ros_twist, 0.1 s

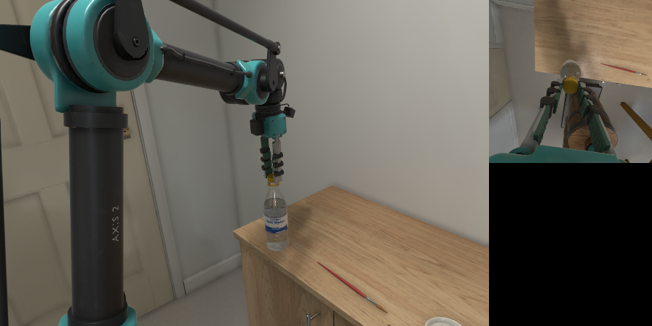R 749 240 231, 0 1 -100, -7 -100 -1, 30. Camera 204 -465 623, 51 78 -37, 81 -58 -9

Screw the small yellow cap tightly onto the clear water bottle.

twist: {linear: {x: 0.000, y: 0.000, z: 0.000}, angular: {x: -0.01, y: 0.02, z: -1.37}}
gripper: {position: 0.001}
